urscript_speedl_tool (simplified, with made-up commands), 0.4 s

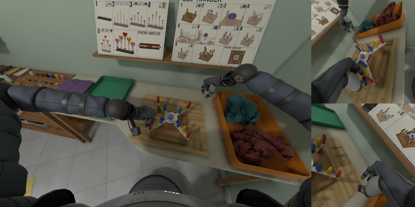R 287 416 436, 0 100 0, -32 0 95, 8, tips 15 31 125, 16 63 126, 6 44 74, -10 40 66, -21 39 60. L -32 472 271, 4 100 2, -83 4 -56, 0, tips 15 -37 124, 16 -57 126, 6 -45 63, -10 -43 56, -22 -41 51. Base. Head 0 49. Camera 637, 0 75 66, 100 0 0

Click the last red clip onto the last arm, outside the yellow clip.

right: speedl(in_tool([0.000, 0.000, 0.000, 0.00, 0.00, 0.00]), a=5)
right: rq_move(235)
right: set_thumb([0.000, 0.000, 0.000])
right: set_index([0.000, 0.000, 0.000])
right: set_middle([0.000, 0.000, 0.000])
right: set_ring([0.000, 0.000, 0.000])
right: set_little([0.000, 0.000, 0.000])
left: speedl(in_tool([0.001, 0.000, 0.025, 0.00, 0.00, 0.00]), a=5)
left: rq_move(255)
left: set_thumb([0.000, 0.000, 0.000])
left: set_index([0.000, 0.000, 0.000])
left: set_middle([0.000, 0.000, 0.000])
left: set_ring([0.000, 0.000, 0.000])
left: set_little([0.000, 0.000, 0.000])
set_base([0.000, 0.000, 0.000])
set_head([0.00, 0.00])
